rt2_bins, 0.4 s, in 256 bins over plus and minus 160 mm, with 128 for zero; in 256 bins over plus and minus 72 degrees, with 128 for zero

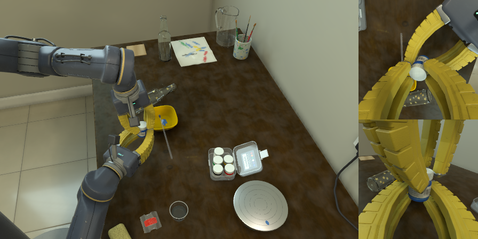R 511 -191 110, 97 22 -6, 22 -97 0, 20. L 499 -194 151, 13 -9 -99, -86 49 -16, 19. Camera 144 -645 832, 50 43 -76, 65 -76 0

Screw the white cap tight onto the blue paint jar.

0 128 128 128 128 128 128 169 128 128 128 128 128 128 222
